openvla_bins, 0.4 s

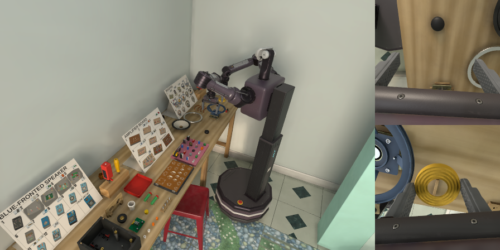R 333 -253 2213, -3 83 56, 15 -55 82, 67. L 181 -120 1869, -3 83 56, -87 -30 39, 110. Base. Camera 1964, 3 -82 -57

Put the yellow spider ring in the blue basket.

111 163 71 131 87 101 120 128 128 128 128 128 128 255 128 128 128
